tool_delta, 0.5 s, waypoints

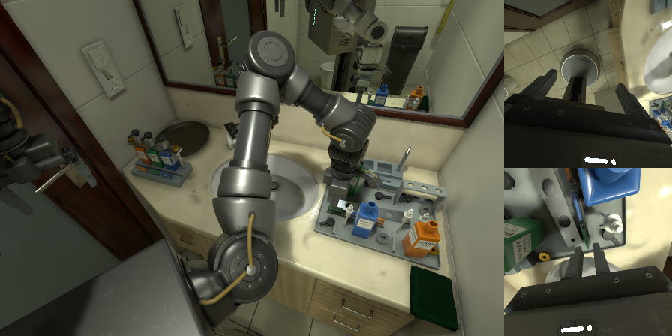R 205 614 450, 0 100 0, -40 0 -92, 20. L -425 347 305, 0 100 0, 84 0 55, 110. Base. Camera 690, -6 71 70, 100 9 0

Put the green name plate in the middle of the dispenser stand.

R499497541 L500500500
